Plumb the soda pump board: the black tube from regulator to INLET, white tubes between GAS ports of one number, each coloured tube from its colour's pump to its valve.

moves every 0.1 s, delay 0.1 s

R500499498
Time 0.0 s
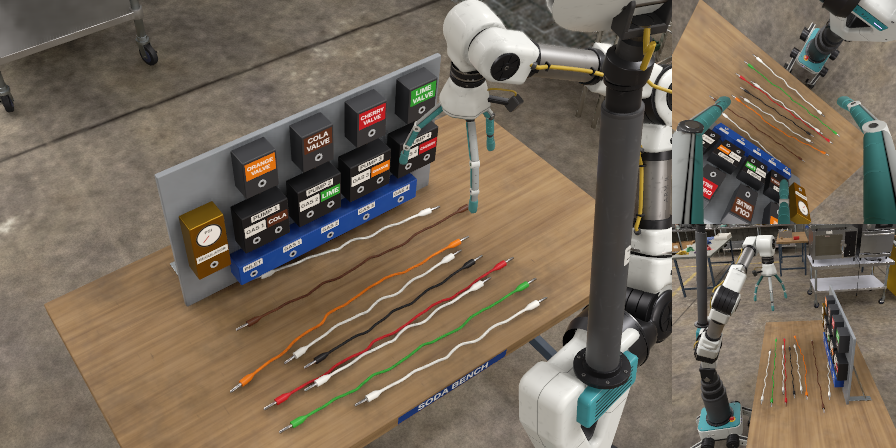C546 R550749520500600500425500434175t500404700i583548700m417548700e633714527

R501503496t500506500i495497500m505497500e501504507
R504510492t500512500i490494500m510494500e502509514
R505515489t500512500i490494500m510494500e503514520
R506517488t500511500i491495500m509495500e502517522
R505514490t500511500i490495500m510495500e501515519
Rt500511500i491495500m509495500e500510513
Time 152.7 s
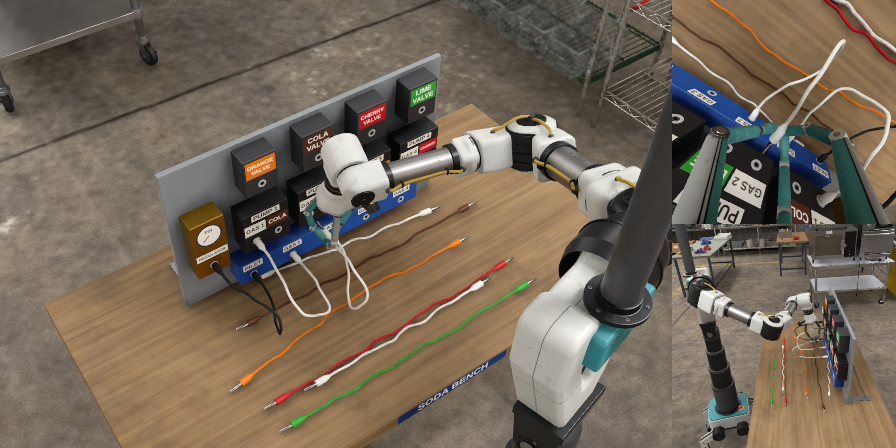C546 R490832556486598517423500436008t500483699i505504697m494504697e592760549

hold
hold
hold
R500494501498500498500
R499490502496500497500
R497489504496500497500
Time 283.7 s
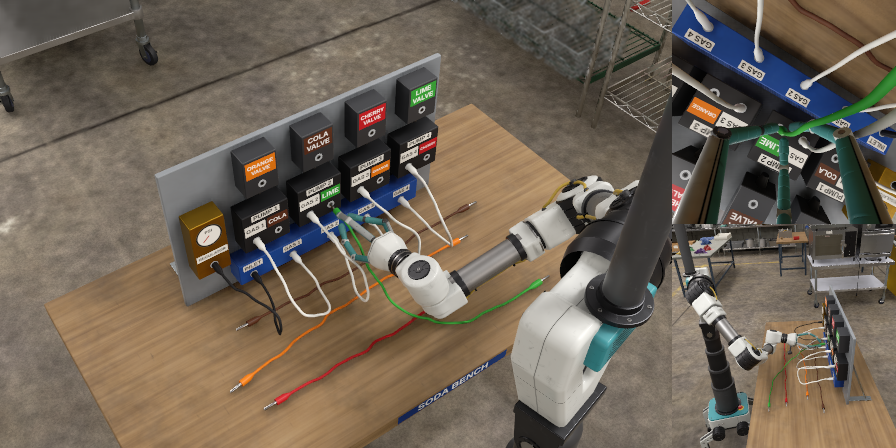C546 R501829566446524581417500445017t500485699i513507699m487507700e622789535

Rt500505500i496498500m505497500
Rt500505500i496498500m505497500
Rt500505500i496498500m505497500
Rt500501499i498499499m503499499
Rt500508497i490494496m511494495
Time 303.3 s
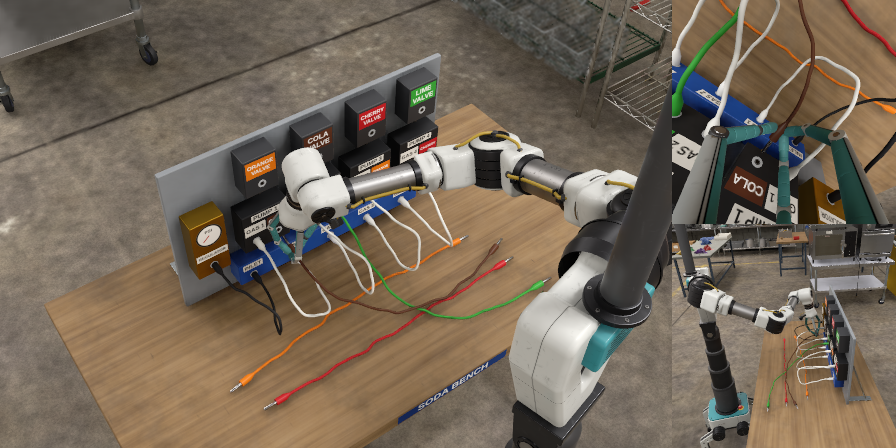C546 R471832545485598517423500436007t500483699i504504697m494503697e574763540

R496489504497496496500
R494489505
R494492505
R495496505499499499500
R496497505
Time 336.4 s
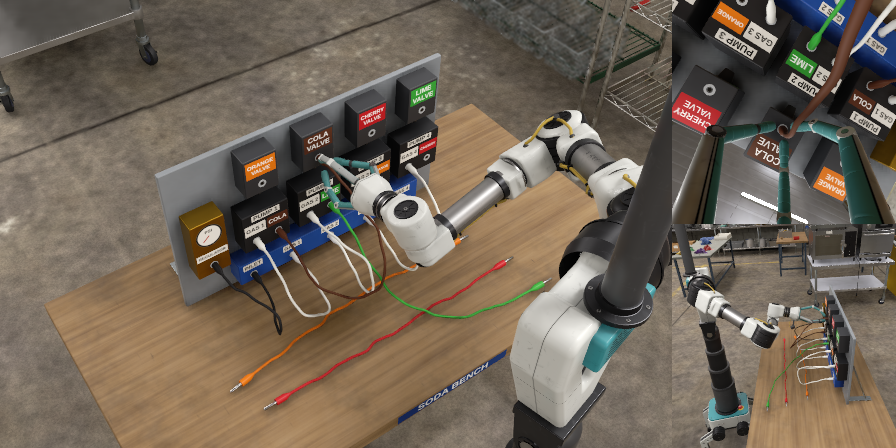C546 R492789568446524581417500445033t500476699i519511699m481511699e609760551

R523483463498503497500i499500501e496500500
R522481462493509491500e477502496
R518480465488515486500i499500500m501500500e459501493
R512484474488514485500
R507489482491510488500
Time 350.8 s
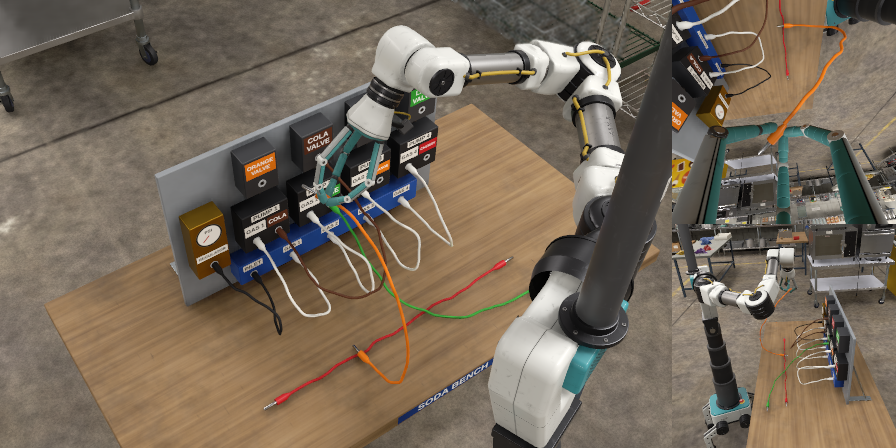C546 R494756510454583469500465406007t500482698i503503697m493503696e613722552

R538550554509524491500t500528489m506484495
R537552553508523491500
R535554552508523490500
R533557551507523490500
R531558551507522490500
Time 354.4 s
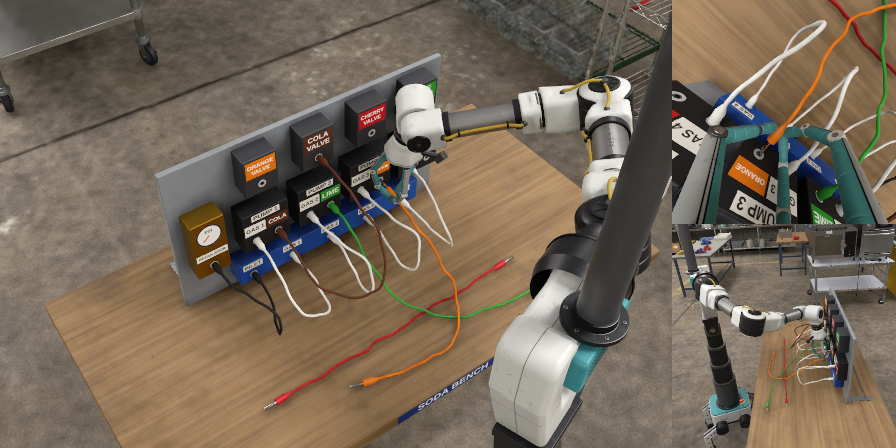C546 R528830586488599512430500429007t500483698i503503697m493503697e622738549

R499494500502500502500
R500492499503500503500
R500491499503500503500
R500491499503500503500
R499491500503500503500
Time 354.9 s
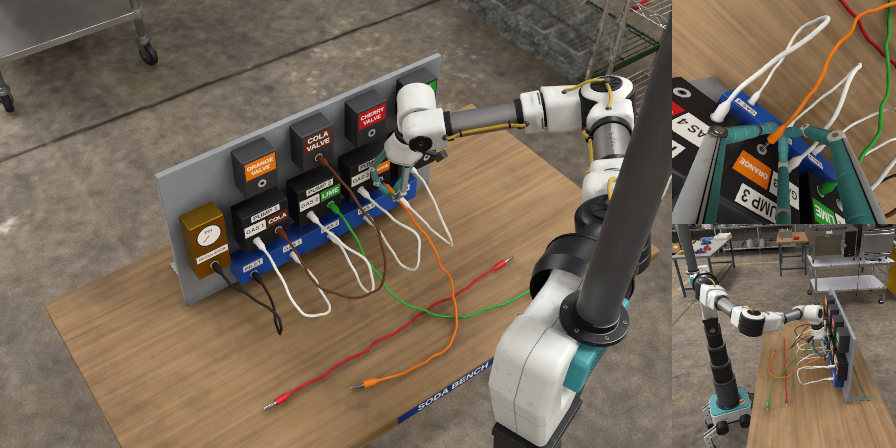C546 R527829587485598514430500429007t500483698i503503697m492503697e624738549

hold
R500494499
R501496498501500501500
hold
hold
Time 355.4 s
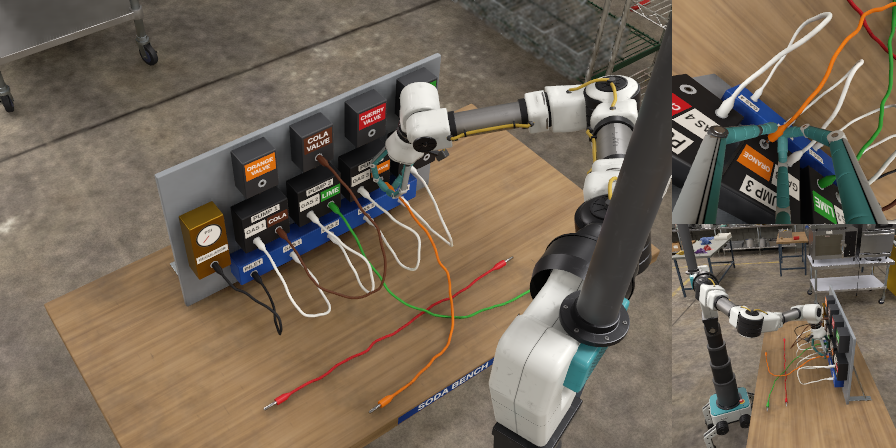C546 R527827588483597516430500429007t500483698i502503697m492502697e625738548

hold
R500500499t500540481i487476489m514481491
R499501500t500550472i474469478m527474481
R498501502t500551471i472467477m529473480
R497500504t500541479i473464476m530471478
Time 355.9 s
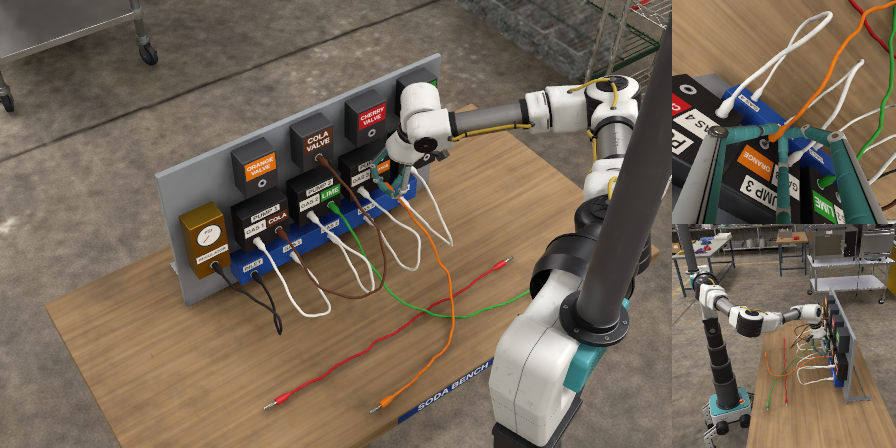C546 R527827588483597517430500429006t500486696i501505697m492504698e626738548

R495499505t500535485i461471469m542475470
R493498507
R492498509
R492497510i461470470m541473471
R492498508
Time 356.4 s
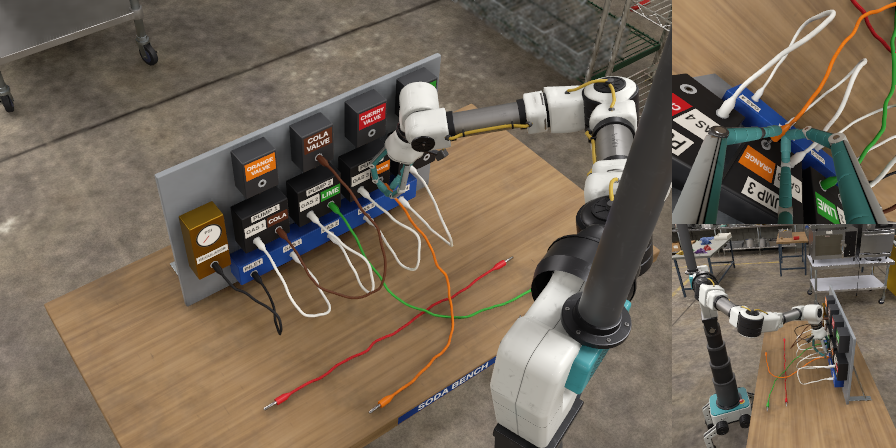C546 R527828589483597516429500429005t500490694i501508697m495506697e624738549

Rt500531486i462471471m538476474
Rt500525489i469473475m541483475
Rt500513496i489480490m524499489
Rt500514496m525499489
Ri489479489
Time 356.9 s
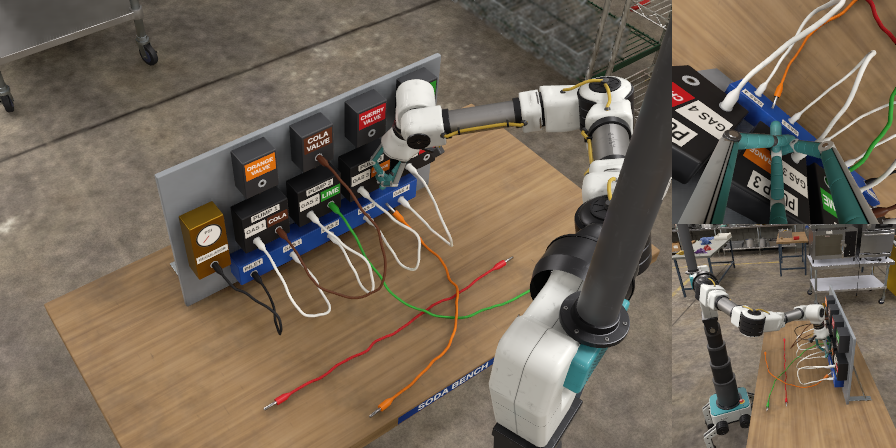C546 R525828591483597517430500429029t500513686i473499683m510481684e623738549

Rt500513493m524499487
R500499499
hold
Rt500512493
hold
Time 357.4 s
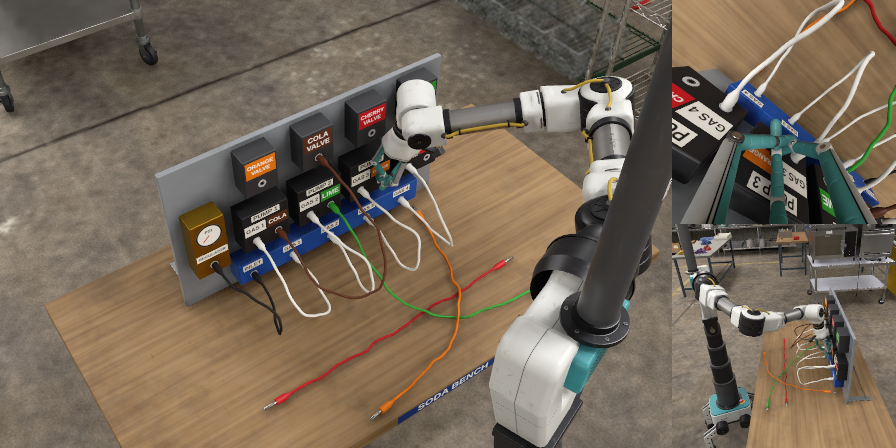C546 R525827591482597517430500429032t500515687i472498684m512480685e623738549

hold
R499498499t500510494i490483489m520498488
Rt500498501i503492499m507506498
Rt500478509i527506511m484518510
Rt500466512i543515516m470526514
Rt500468511i541515515m472526513
Ri530507509m480525508
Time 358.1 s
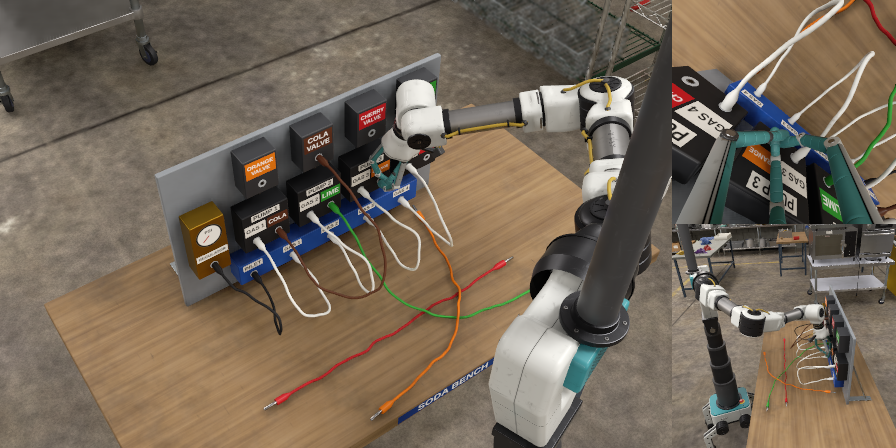C546 R525828591483597517430500429004t500499694i495508694m495485693e623738549

R498497500i512499502m485524505
R498498499500500500500t500497500i504498500m488515502
R500498498503501503500t500499500m487511501
R502498496507502507500m488507501
R504499494512503511500
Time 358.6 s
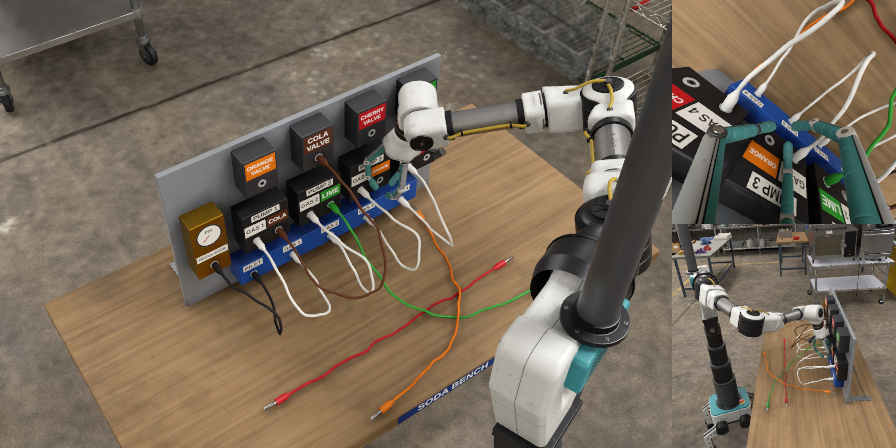C546 R525828591481596519430500429030t500480699i517510699m484517699e624738549

R506500492515504515500m491501501
R507500489518505518500m494499501
R508501487519505519500m497496501
R508503486519505519500m505493500
R508504486518504518500m507493499
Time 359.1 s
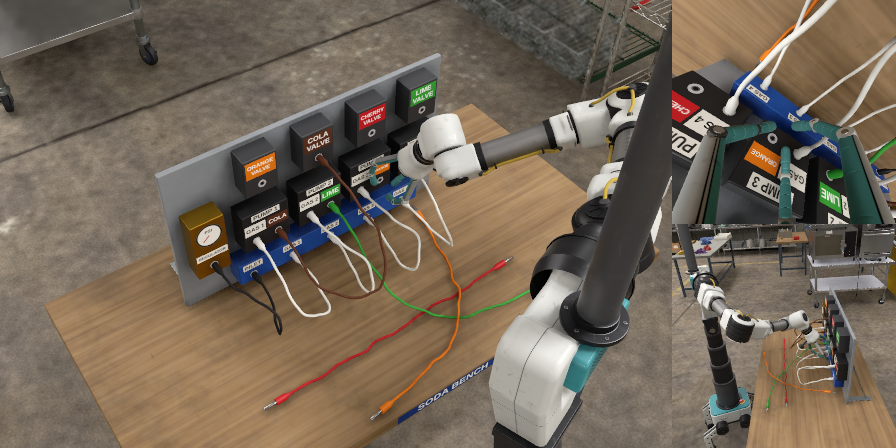C546 R526827590465584541425501434035t500480699i517510699m475517701e636739545

R507505487518504517500m507495499
R507506488519503517500
R507507489520504518500
R506508489522504519500
R505509489523504519500
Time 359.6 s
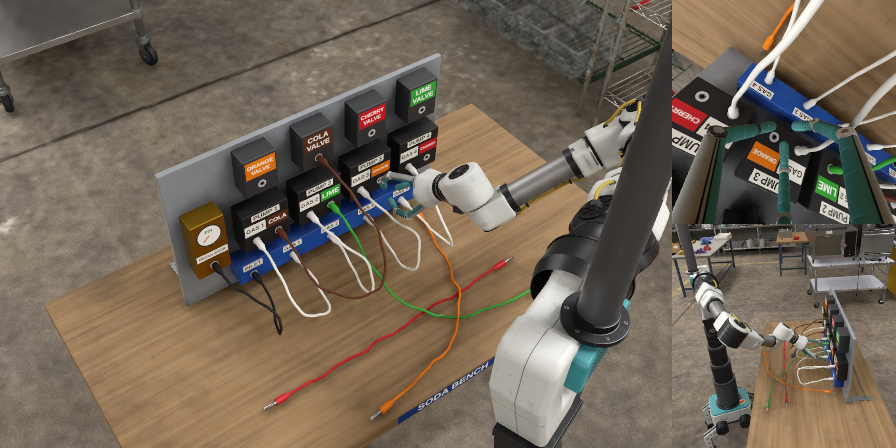C546 R529829588452561563421501439028t500480699i517510699m482510700e643742541

R504508489524504519500
R503506490522504517500
R503504491518503515500
R502502493512502510500e489518499
hold
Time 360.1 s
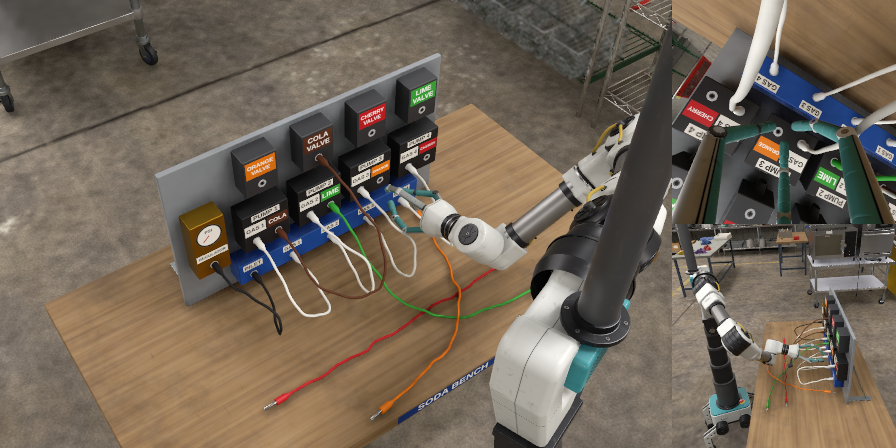C546 R530830586447529579417500444028t500480699i517510699m482510700e640754540

hold
hold
hold
hold
R506494490
R512491482
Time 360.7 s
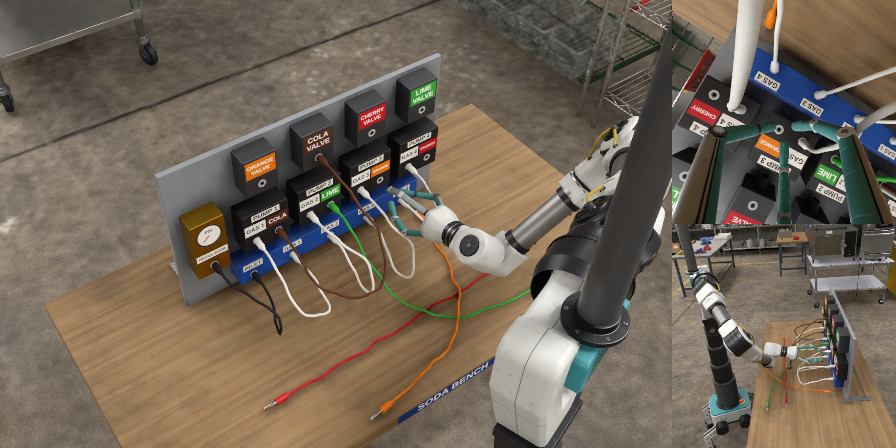C546 R530830585446525581417500445028t500480699i517510699m482510700e638756540

R517487475
R519486472
R519486471
R519486471
R519486472
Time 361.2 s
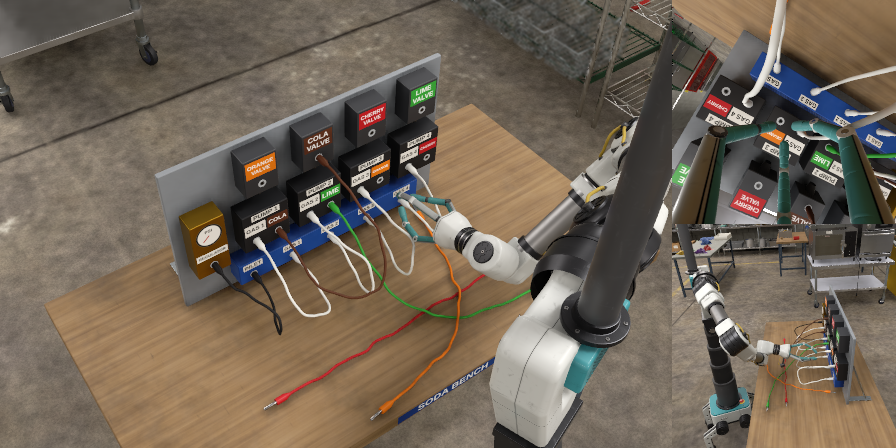C546 R536826576446525581417500445028t500480699i517510699m482510700e642753539

R519485472
R519486472
R518486473
R514490479
hold
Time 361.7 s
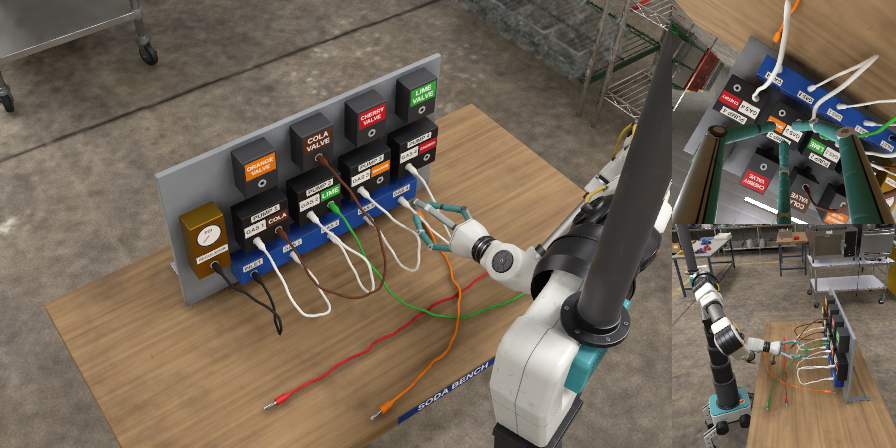C546 R543821565446525581417500444028t500480699i517510699m482510700e647750537

hold
hold
hold
R495498490t500497500i503501500m498501500
R490498481500499500500t500494500i505503500m495503500
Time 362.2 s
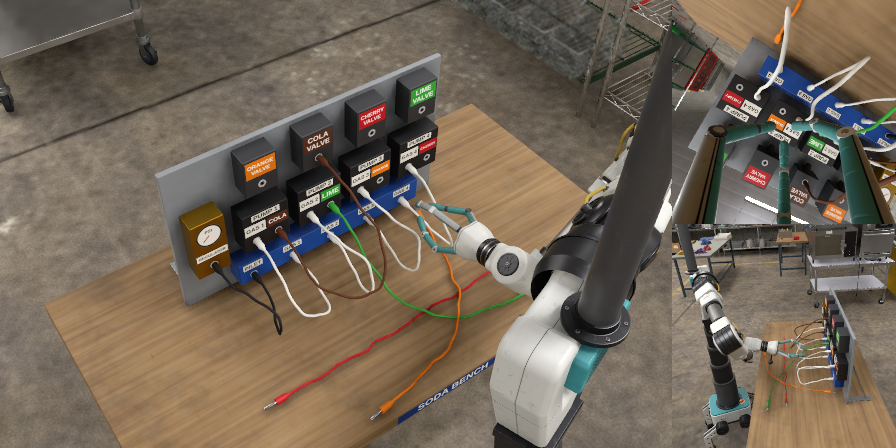C546 R545820564446525581417500445028t500480699i517510699m482510700e648749537

R484500468498494499500
R480504459494487497500
R479507453490479494500
R480509451487472491500
R482509452485468488500
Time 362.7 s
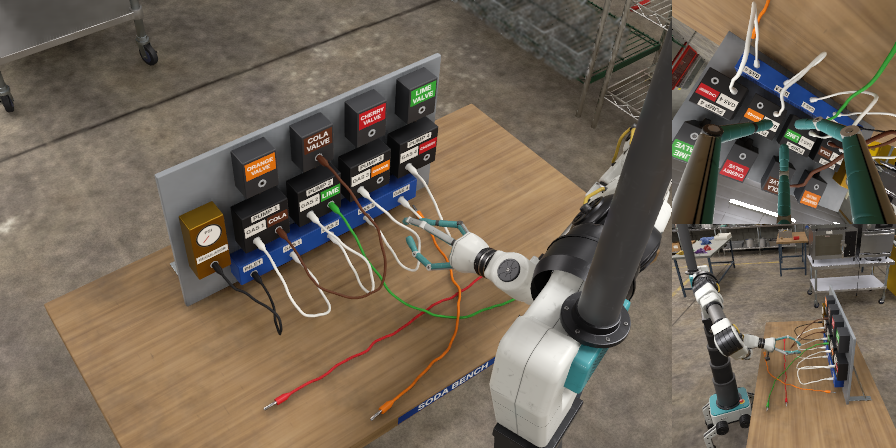C546 R537822550437532570425499433039t500474699i522513700m478513700e647751537

R484509455484466486500
R487509457484465485500
R488509460485466484500
R490508464487468484500
R491506468489472485500
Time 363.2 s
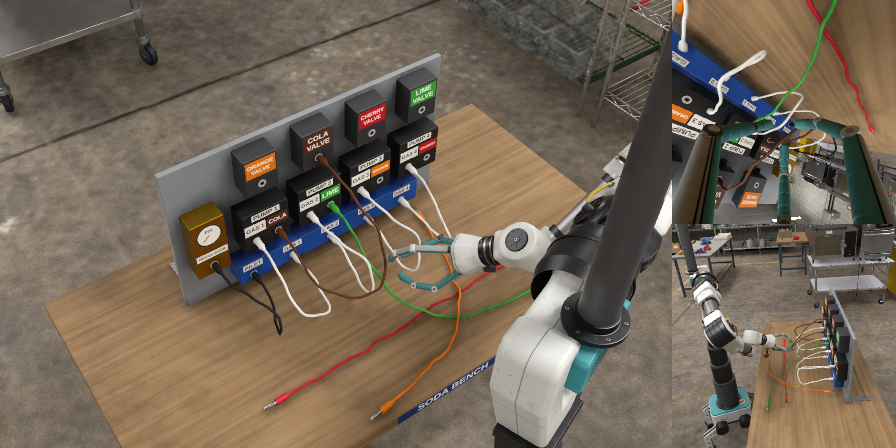C546 R530828531423556529460493408040t500474699i522513700m478513700e654738536

R492503473491477487500
R492501477493481489500
R493501480495485491500
R493502482497486491500
R494503483498487491500
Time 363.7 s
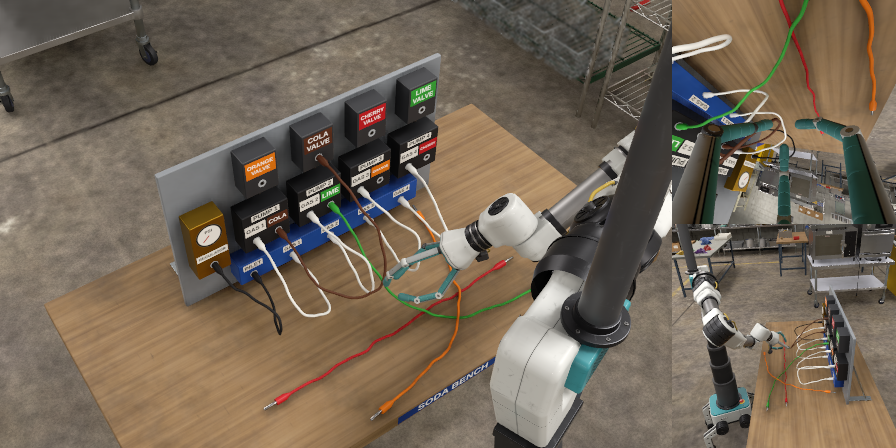C546 R527831520429570500486486402040t500474699i522513700m478513700e655735535

R495504482498487490500
R495505479499486489500
R495506475499484487500
R493509468501480483500e467513516
R492510460502476480500e453519519
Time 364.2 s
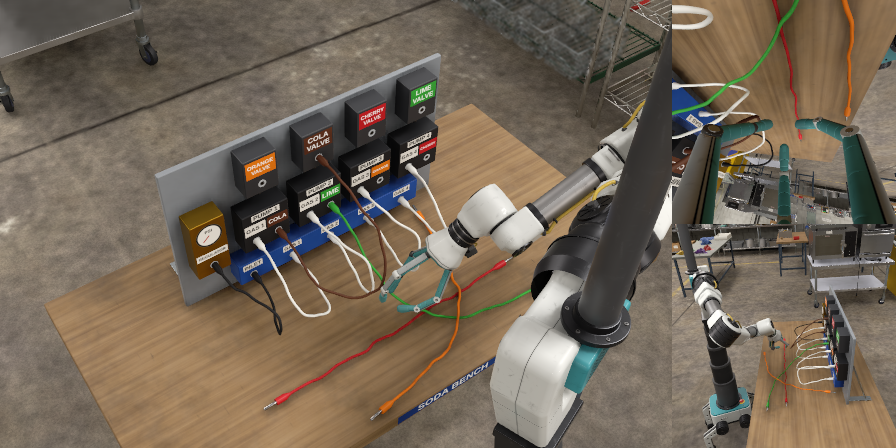C546 R525834513440579486502485401040t500474699i522513700m478513700e650738538

R491512453506472477500e436524522
R491514448509470476500e422528521
R491517444513469476500
R491520442516469478500
R492524440519470480500
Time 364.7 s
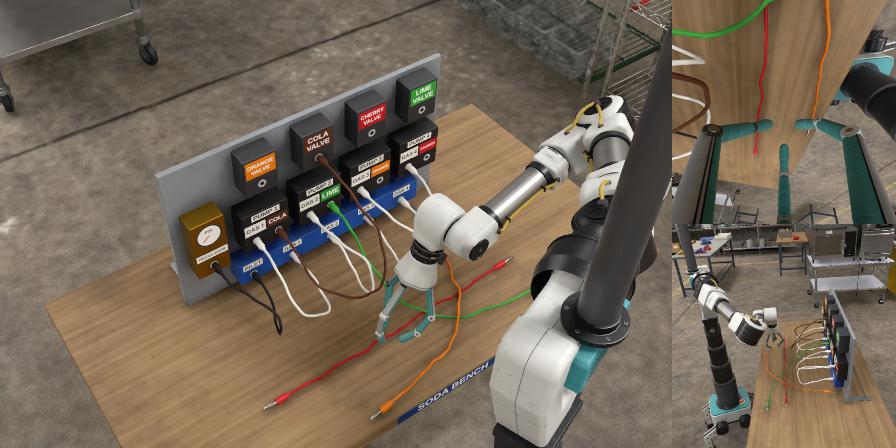C546 R523841494474594478535488407040t500474699i522513700m478513700e625748547

R493528440521472483500
R495533445520476488500
R497535452516481492500
R499533466510487495500
R500527479
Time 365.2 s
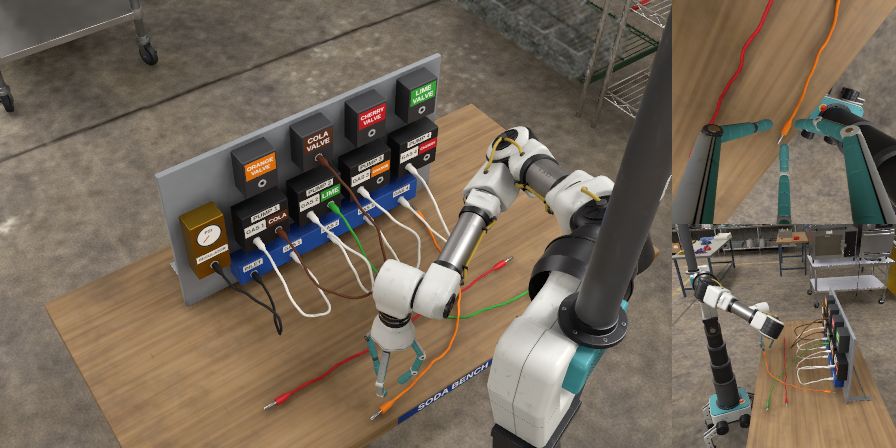C546 R521854474498600497563499422040t500474699i522513700m478513700e585764543

R500518490
R501509495501499500500
R500503497
hold
hold
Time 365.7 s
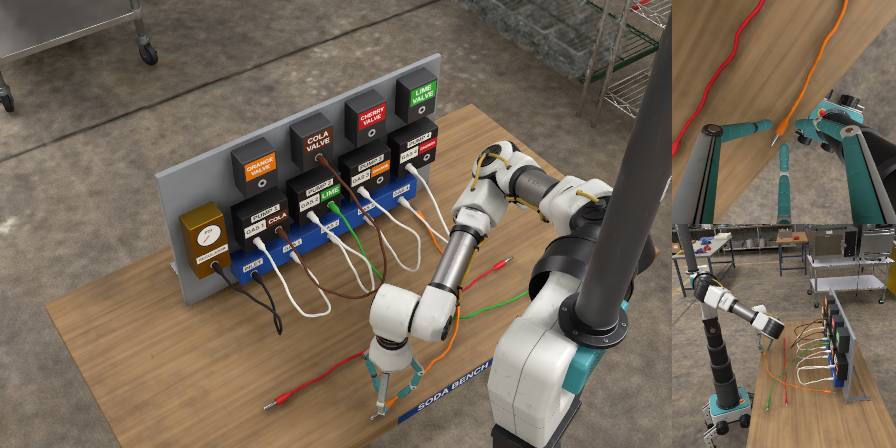C546 R521860471500600500566500425040t500474699i522513700m478513700e578770539

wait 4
R500500499
hold
hold
R501505498t500505500i496497500m505497500
R502511497
R502516496t500505500i496498500
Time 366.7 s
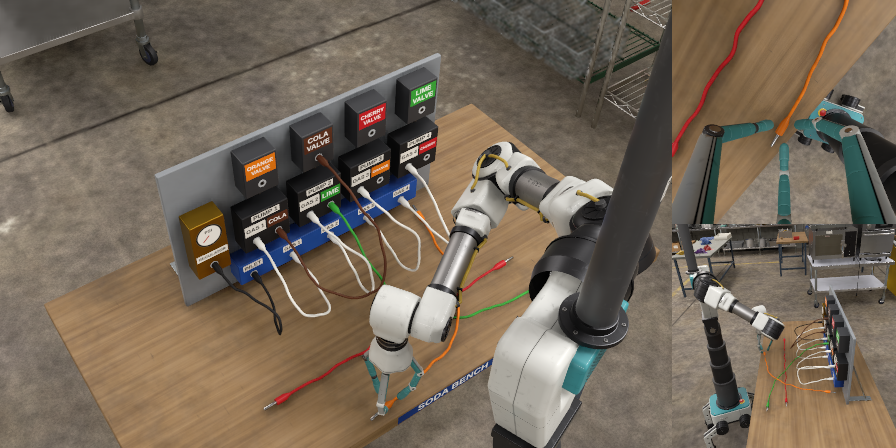C546 R521861470500600500566500425034t500477699i520512700m480512700e578770539

R501518497t500504499i494497498m506496498
R500516498t500512496i485491494m516491494
R500514499t500500501i500500501m499500500
Rt500496502
R501505499t500493502i509505503m490504503
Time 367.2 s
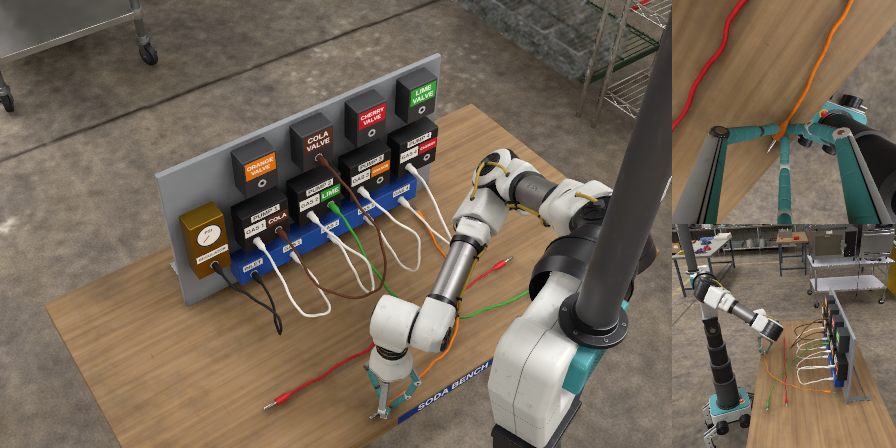C546 R522867470500600500566500425017t500483699i512507698m488508698e578773538

Rt500498500i503502500
Rm499501500
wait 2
Rt500505500i497498500m503498500
hold
Rt500505500i497498500m504498500
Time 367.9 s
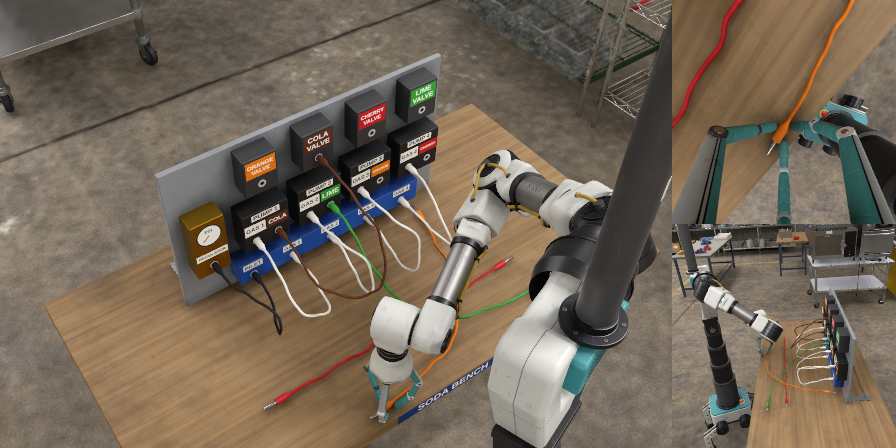C546 R522868470500600500566500425024t500482699i516509699m484509699e579774537

Rt500505500i497498500m504498500
Rt500499500i497498500m499500500
Rt500499500i496498500
Rt500510497i491495496m511493496
Rt500520493i481489491m523487491
Rt500527489i473483486m529483486
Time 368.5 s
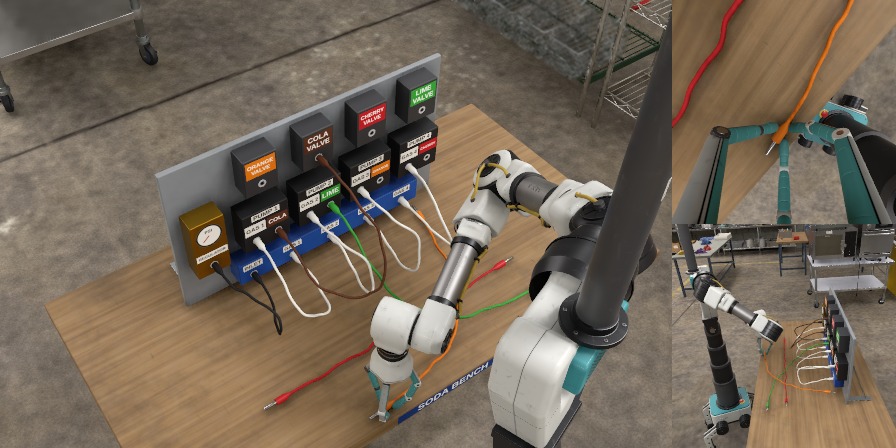C546 R522868470500600500566500425017t500484699i511507699m487508699e579774537

Rt500527489i479482489m519483490
R500495498i482481490m513482492
R500488498t500524490i482480489m512481492
R500476497i483479490
R500463495499501500500
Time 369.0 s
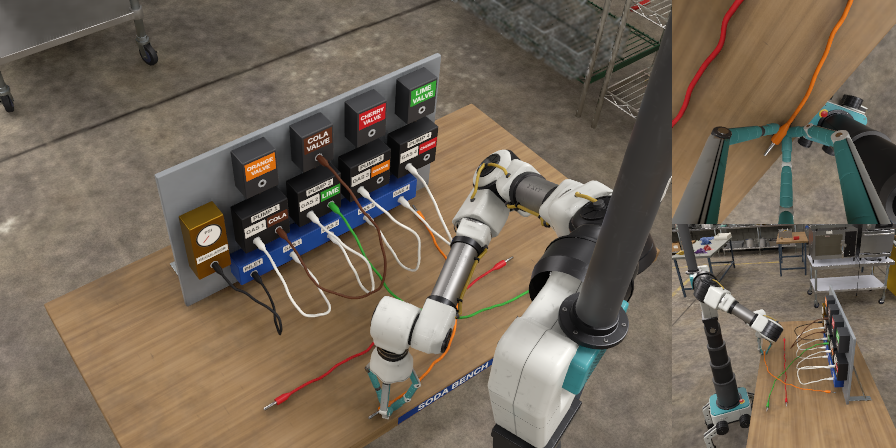C546 R522867470500600500566500425008t500486699i505507696m496507696e579773538

R496451491496502498500t500526490i485479490m512481492
R490441487491503495500e490469512
R481436485486504493500i487479491m511481493e487464513
R474434485481505491500
R468435486477506490500
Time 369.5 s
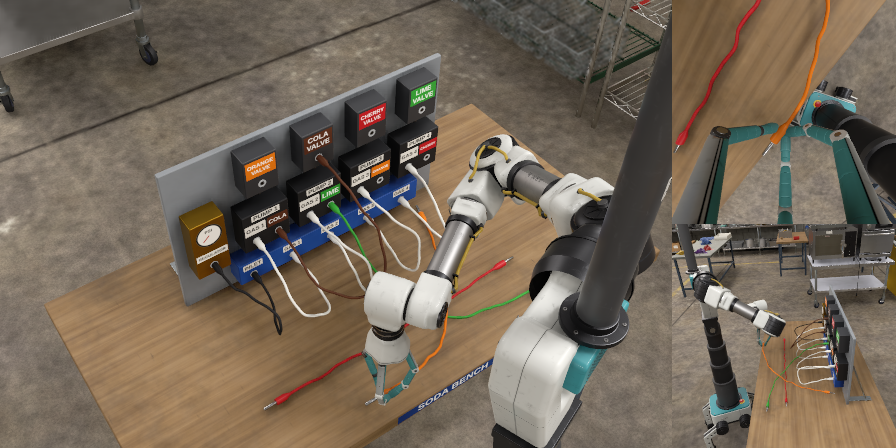C546 R519849467503600492564492423007t500484699i505505697m496505696e576765541

R464436487475506490500t500527489i488479491m509481493
R462436487473506491500
R461437487472506492500
R461438488473506494500i489479491m507481493
R461439488474506496500
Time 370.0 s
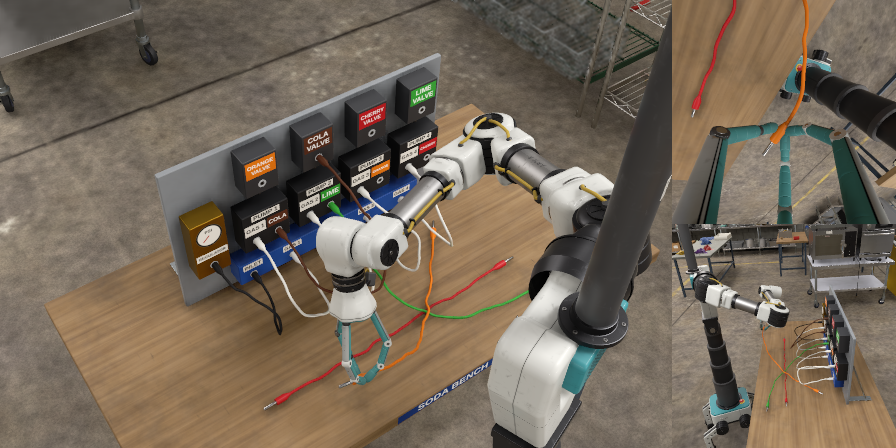C546 R506824460512591460555460427007t500483699i506504697m496504697e571754543

R461439488477507499500
R461439487479507501500t500529489i490479492m505482494e492492499
R461439487483508504500
R462439487487509506500m504481494
R462439486491510508500
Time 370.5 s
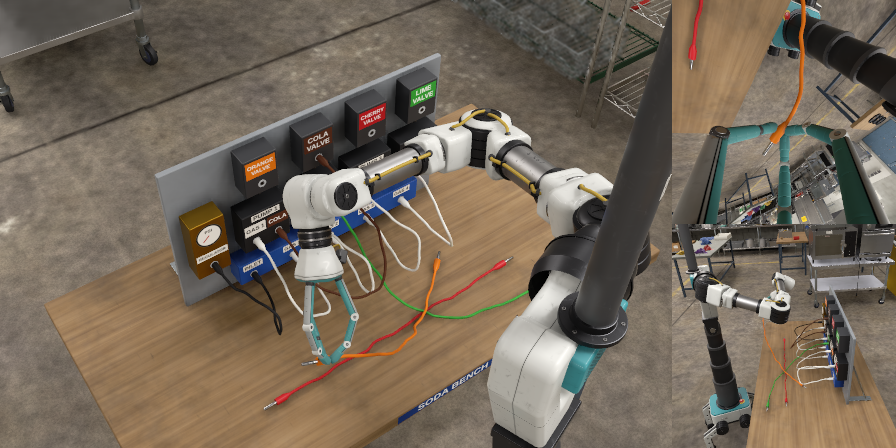C546 R490800455508574433549439438007t500483699i506503696m495504696e567751543

R463438485494510509500e490482500
R463438485497511510500e488477500
R463437486500512511500
R464437486502512511500
R464436487504512510500
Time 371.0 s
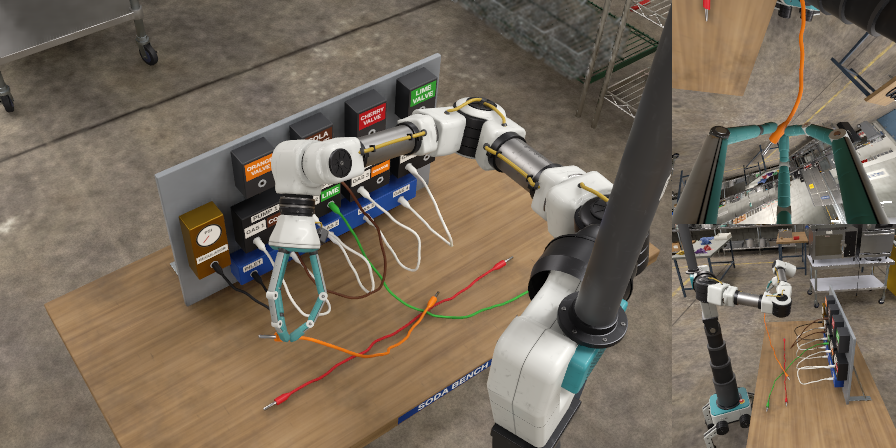C546 R474775450490569428547440436007t500483699i505503696m494503696e561743543

R464437489504512509500t501530488i491480493m505481495e483464495
R464437492504511509500
R468441499504509507500
R474448508503506505500
R485460521502504503500
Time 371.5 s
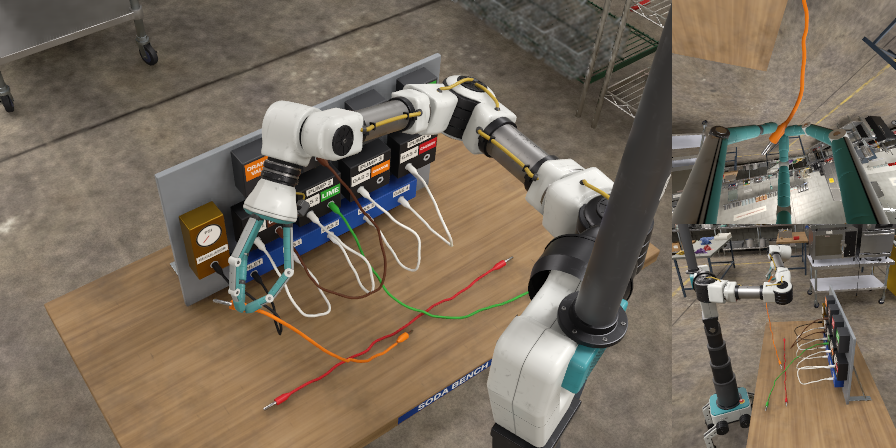C546 R458751448471570435544449426008t500483699i505503697m494503697e553729540

R499472535
R515484549501504500500
R529492560502506500500e549498526
R540499567504509499500e563498528
R546504569505512498500e568498528
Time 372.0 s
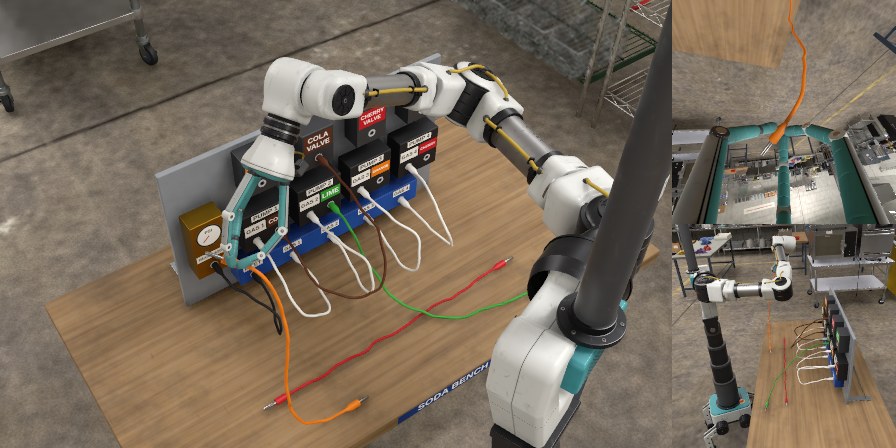C546 R458741462465571439540452422008t500483699i505503697m493503697e560724543

R548510569507515497500e571500524
R549516568507517496500e574501520
R548521566508518495500e574503514
R548526564508519494500e574502509
R548530562509520493500t501531487
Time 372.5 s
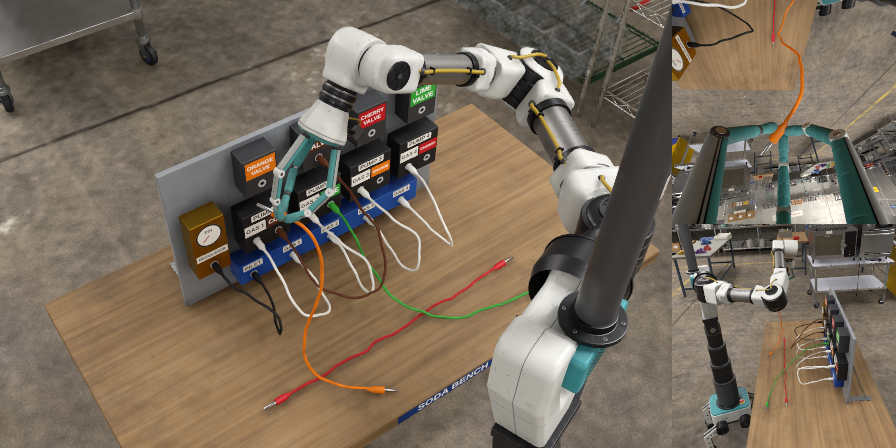C546 R476745491457577452522458412008t500483699i505503697m493503697e588724552

R547534560509522493500
R546539558509522492500
R544543556509523492500
R542546555509523491500
R540549553508523491500
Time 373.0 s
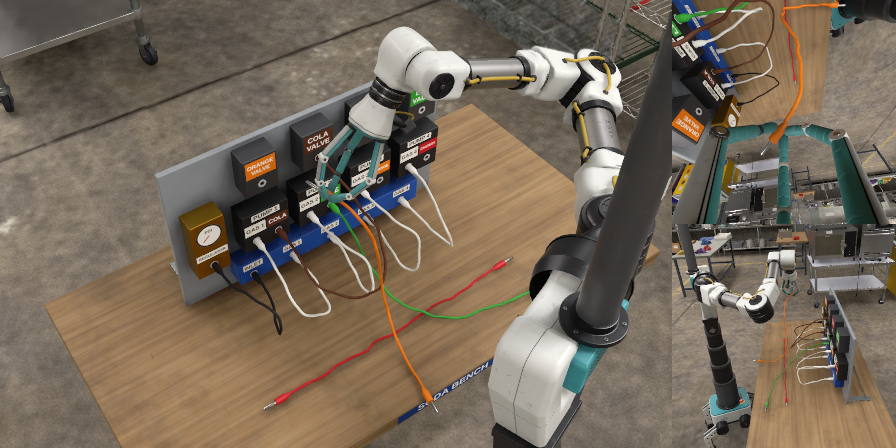C546 R495760516454585474492467406008t500483699i505503697m493503697e614726552

R538552552508523491500
R537555551508523490500
R535557550507522490500
R534558549507522490500
R532559549506521490500
